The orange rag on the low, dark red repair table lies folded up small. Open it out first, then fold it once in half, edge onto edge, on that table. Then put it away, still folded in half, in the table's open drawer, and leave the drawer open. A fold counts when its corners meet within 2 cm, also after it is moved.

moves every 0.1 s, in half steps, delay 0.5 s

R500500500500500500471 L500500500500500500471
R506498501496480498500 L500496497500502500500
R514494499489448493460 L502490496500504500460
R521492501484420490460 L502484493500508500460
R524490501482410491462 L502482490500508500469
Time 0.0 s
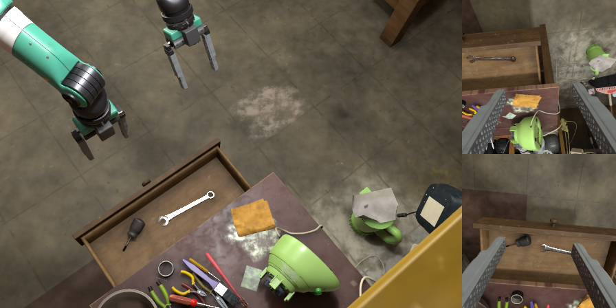C566 R446741362500600500579500561080e407637381 L497740408529588462579500561080e452642465

R524488501482408494500 L501482489498510501500
R526486500479408496500 L503480488498510501500
R524484504478408498500 L501480489498510501500
R525482506478408498500 L500478487498510501500
R525480506477410500500 L500478487497512500500
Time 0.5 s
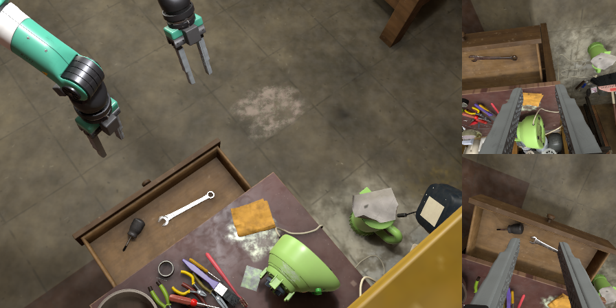C566 R449740362506600493548503588031e403639385 L497738407528588461581500558024e451642466

R524478504474410503500 L499476486497512500500
R525476506473410504500 L499476486496512501500
R523476507473410504500 L499474483494512499500
R522474508470412504500 L499474483494514499500
R520472509467412503500 L499472483493514498500
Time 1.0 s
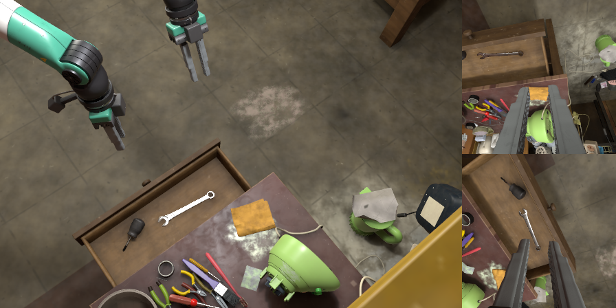C566 R455736363516597485478519596022e398641388 L497733404524587458586501552022e450642466

R520468512465412505500 L497472484493514498500
R520466512465412505500 L496472483493514498500
R522464511464414506500 L496470483493516498500
R520464512459416507500 L496468483493516498500
R520462515457416507500 L496466483492516496500
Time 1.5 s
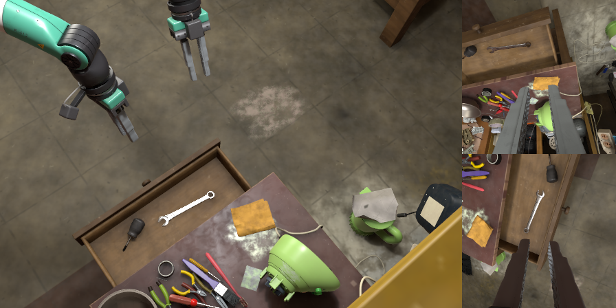C566 R460730364527594477422535552022e393642391 L497727400520586452591503542022e449642466

R518460516457416507500 L497464480490516498500
R515458516455418508500 L497464480489518496500
R515456516453420509500 L497462480491518495500
R515454516451420509500 L495462481489518493500
R514454517448422509500 L493460482489518493500
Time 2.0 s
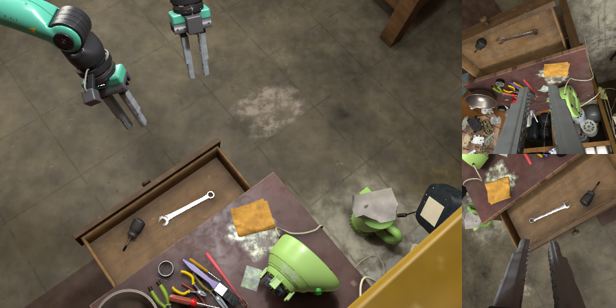C566 R465722367539588472408535480022e386643394 L496720396515582445595503531022e447641467

R511464514459438507500 L496470485491514495500
R505480509477466503500 L498482491
L499494496
hold
hold
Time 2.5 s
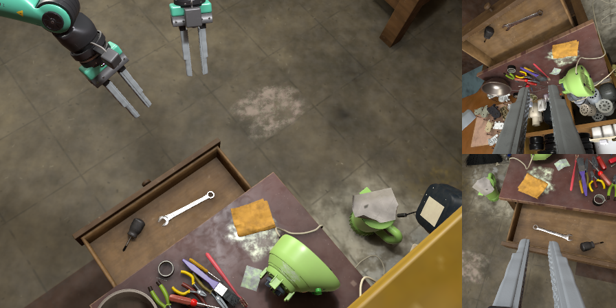C566 R469712371552580470440509420022e379643395 L495711392510577437599501517022e446641467

hold
R500504500 L500504500
R500510500e503510500 L500510500e500510500
R502520499e502520499 L500520500e500520500
R500530500e500532500 L500530500e500532500
R500538500e500540500 L500540500e500540500
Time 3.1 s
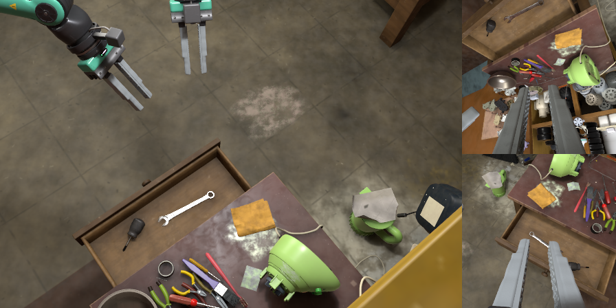C566 R469709372556577470453500412022e377643395 L495709391509576435599500514022e445641467

R500548500e502546499 L500550500e502546499
R500558500e504548499 L500558500e503550497
R500558500e504548499 L500558500e502550499
R500554500e503548500 L500552500e502548499
R501548502e500548500 L500548500e500548500
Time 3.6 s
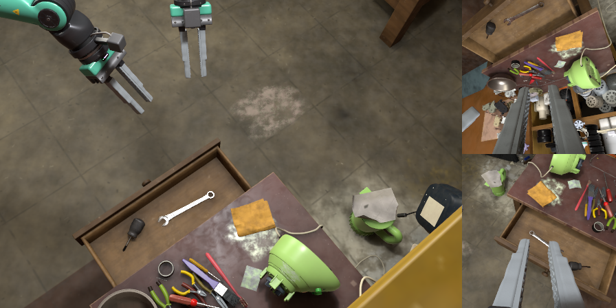C566 R469714372556578470453500412022e377648395 L495714391509576435599500514022e445646467

R501548502e500548500 L500546500e500548500
R500548500e500548500 L500550500e500548500
R500546500e500548500 L500548500e500548500
R500544500e500548500 L500546500e500548500
R500548500e500548500 L500546500e500548500
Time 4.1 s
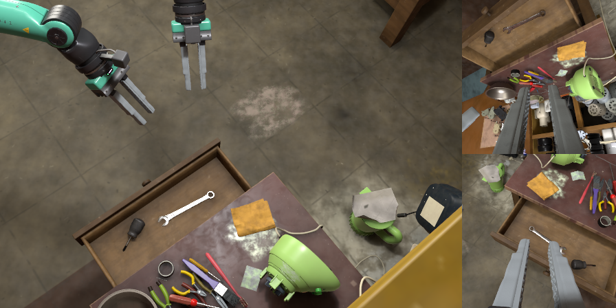C566 R469727372556578470453500412022e378659395 L495727391509576435599500514022e446657467

R500548500e500548500 L500546500e500548500
R500548500e500548500 L500546500e500548500
R500548500e500548500 L500548500e500548500
R500548500e500548500 L500548500e500548500
R500550500e500548500 L500550500e500548500
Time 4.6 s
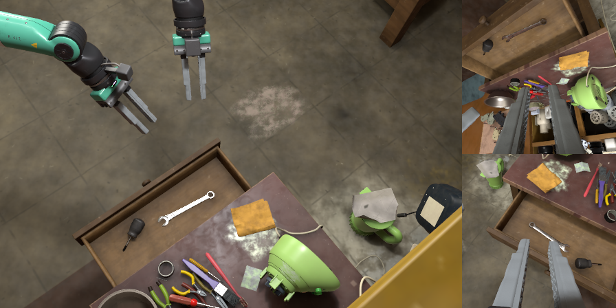C566 R469738372556578470453500412022e378670395 L495738391509576435599500514022e446668467

R500546500e500548500 L500546500e500548500
R500546500e500548500 L500548500e500548500
R500546500e500548500 L500548500e500548500
R500548500e500548500 L500548500e500548500
R500546500e500548500 L500546500e500548500
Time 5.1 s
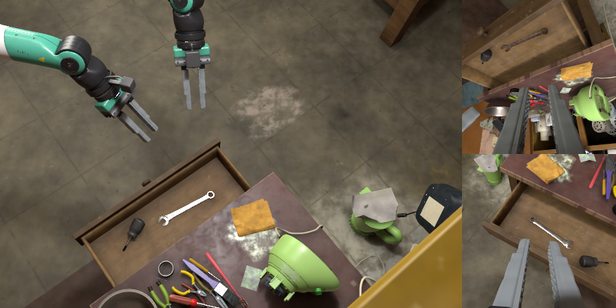C566 R469749372556578470453500412022e378681395 L495749391509576435599500514022e446679467

R500546500e500548500 L500546500e500548500
R500546500e500548500 L500546500e498548501
R500550500e500548500 L500548500e500548500
R500548500e500548500 L500548500e500548500
R500544500e500548500 L498544501e498548501
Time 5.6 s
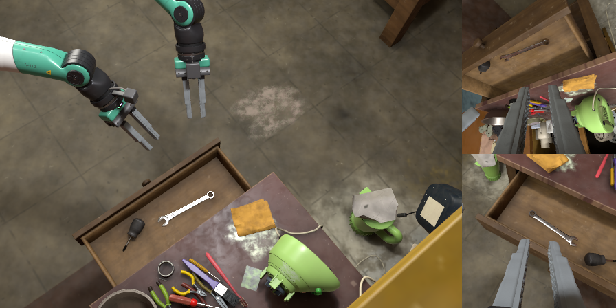C566 R469760372556578470453500412022e378692395 L495760391509576435599500514022e446690467

R500536500e497548500 L500536500e497548503
R500528500e497540500 L500528500e497538503
R500518500e497524500 L500518500e498524501
hold
R500502500
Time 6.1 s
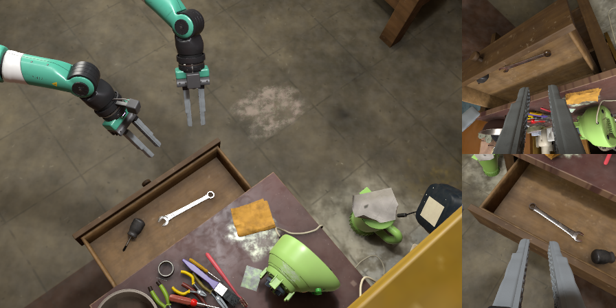C566 R469771372556578470453500412022e378703395 L495771391509576435599500514022e446701467

hold
hold
hold
B505502500
B516507500
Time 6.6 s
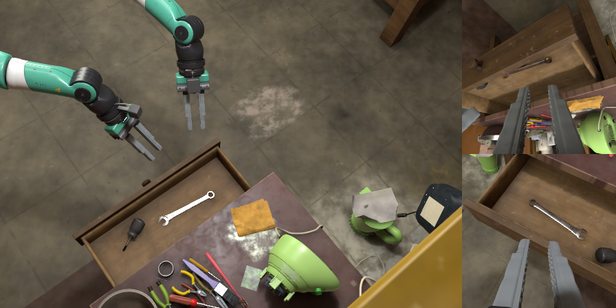C566 R469774372556578470453500412022e377708395 L495774391509576435599500514022e445706467

B529513500
B540518499
B549521499
B555524499
B560526500
B561527500
B559526499
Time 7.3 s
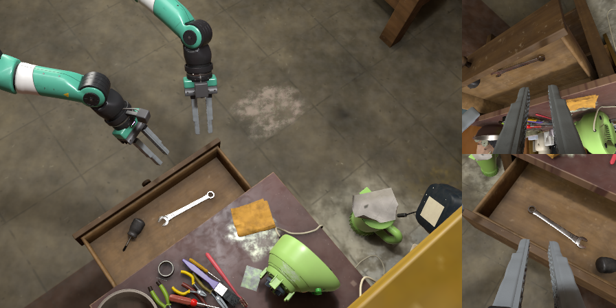C566 R479774367556577470452500412022e387708390 L504774385509576435599500514022e455706462

B555524499
B548520499
B538516500
B527512500
B515507500
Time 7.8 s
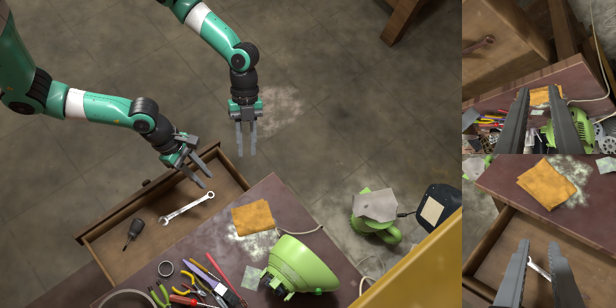C566 R508774350556577470452500412022e416708374 L534774369509575435599500513022e484706446

hold
hold
hold
hold
hold
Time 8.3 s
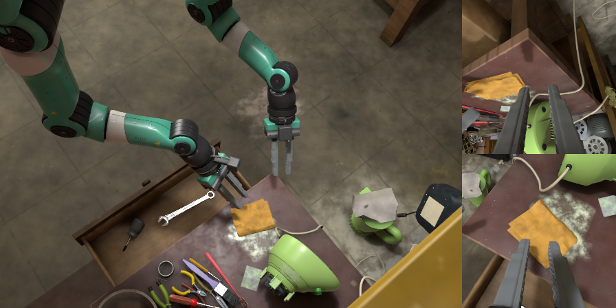C566 R526774341556577470452500412022e433708364 L551774359509576435599500513022e502706436

hold
hold
R510506500503510500500
R521510501507520499500
R530514502507526499500
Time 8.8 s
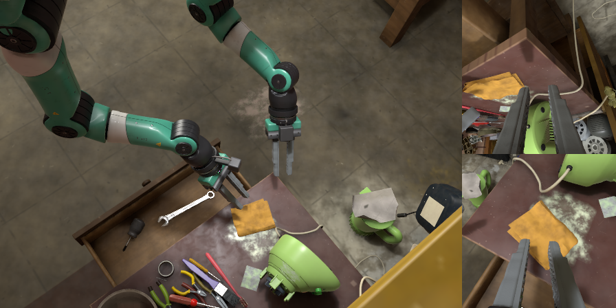C566 R525774341555578470452500412022e433708364 L550774360509576435599500513022e501706436

R530516502508528501500
R528516503510528502500
R528516500510528502500
R530520502510524502500
R531526501507520502500
R532532502505514503500
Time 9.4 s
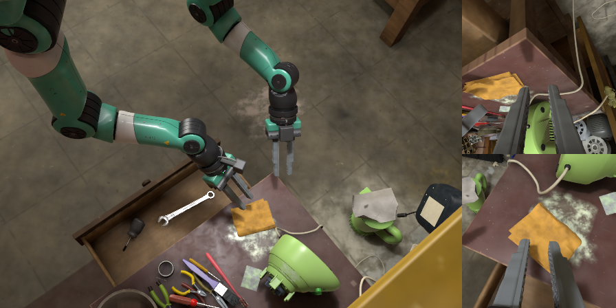C566 R529776341552578466442503418022e440708364 L551774360509576435599500513022e501706436

R532532502501508504500
R522524502
hold
hold
hold
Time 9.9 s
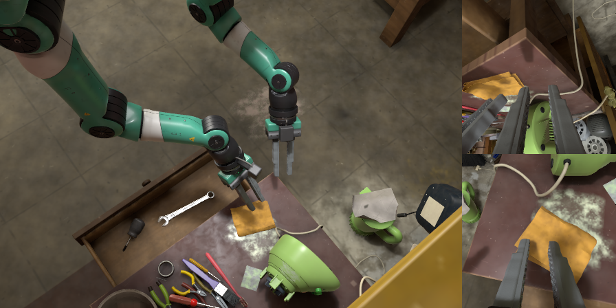C566 R536781341544582462427507432022e455706365 L551774360509576435599500513022e501706436

hold
R500500500501500502500
R499504498499502506500
R500508497499506511500
R500510500499506511500
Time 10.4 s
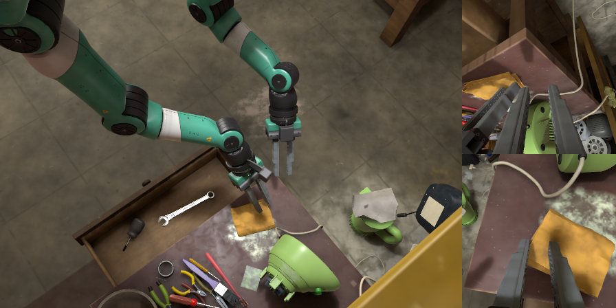C566 R539785342541582461426506433022e461704365 L550774360509576435599500513022e501706436

R500508500499504508500
R498508501
R499508498
R502508499
R502506499
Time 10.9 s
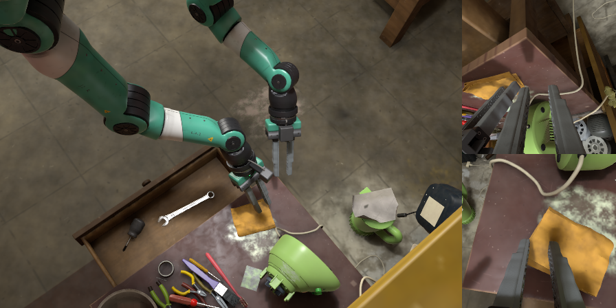C566 R539786341537584460424502435022e465703365 L550774360509576435599500513022e501706436

R500506500
R500500500
hold
hold
hold
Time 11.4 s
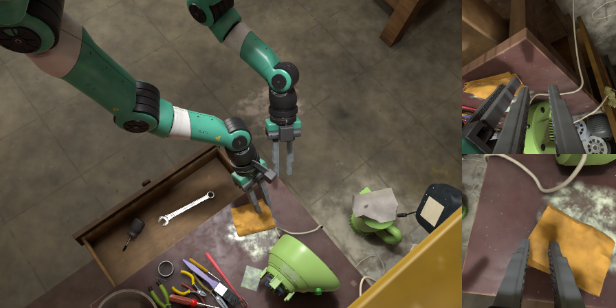C566 R539788341534585460424500436022e467702365 L551774360509576435599500513022e501706436

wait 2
R498500501500500500496
R498500501500500500490
R498500501499500498490
R500502500499500498497
hold
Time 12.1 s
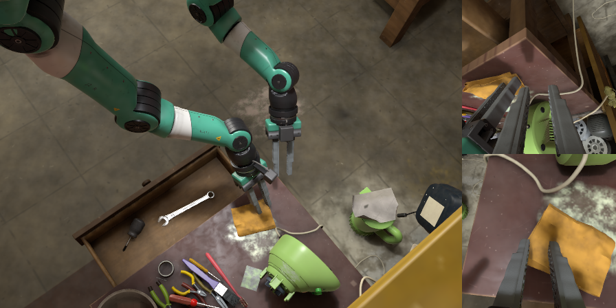C566 R539788341534585460424500436022e467702365 L551774360509576435599500513022e501706436

R500500500499502498497
hold
R498500501497500500495
hold
R500502500499500498500
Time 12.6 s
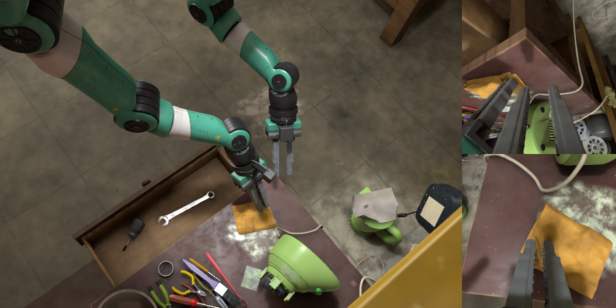C566 R539788341535584459424500436009e467702365 L551774360509576435599500513022e501706436

R500502500499500498500
R500500500499500498500
R500500500499500498500
hold
hold
